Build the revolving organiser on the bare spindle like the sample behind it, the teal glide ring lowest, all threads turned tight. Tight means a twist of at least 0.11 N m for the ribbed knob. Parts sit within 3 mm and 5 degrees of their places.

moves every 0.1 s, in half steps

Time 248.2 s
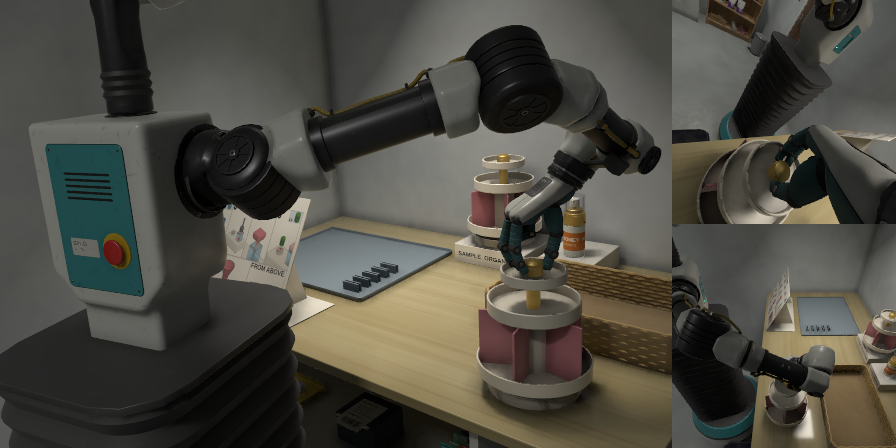C516 R571591487500600500400500492025t515526625i524566626m506566626r490542559l478541553e549514438

R496496501500396500500t500496500i500505500m500505500
R496498501500392500500i500504500
R497498500500392500500i500502500m500501500r500500502l500500501
R499496499500392500500t500501500r500500503l500500503
R497496497500392500500i500499500r500501503
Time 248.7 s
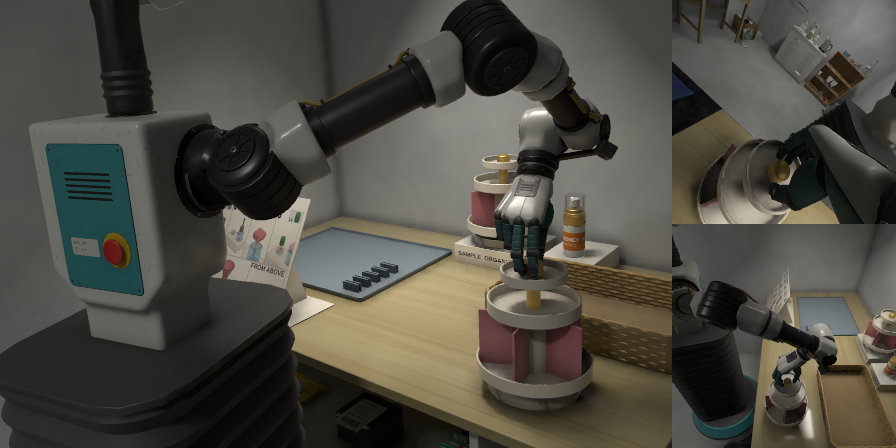C516 R571591487500600500444500417033t515522625i524570626m506570626r490542561l478541555e545504454

R496496498500392500500t500502499r500500502
R497496500500392500500r500500502l500500502
R497494500500394500500
R497496500500392500500r500500502
R496496498499392499500
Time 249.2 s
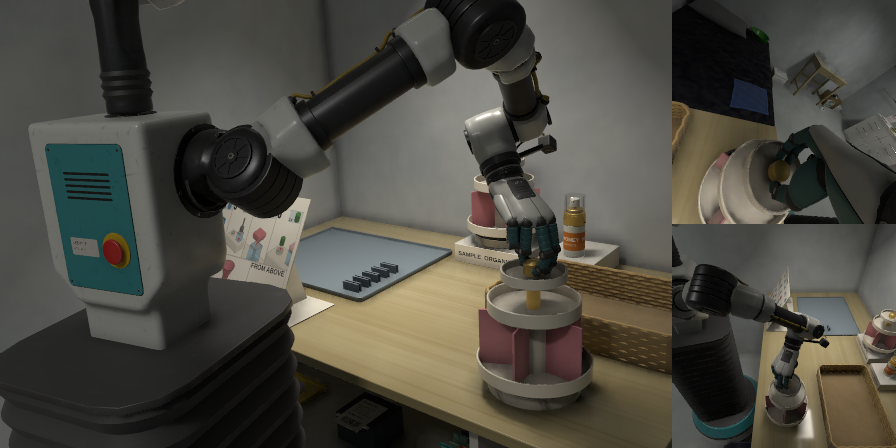C516 R570591487499600500540500408030t515524624i524569626m506570626r490542564l478541558e541495452

R496496498499392499500r500499501l500499501
R497496500501400499500r500499501
R499496501501434499500l501499501
Rr500499501
hold
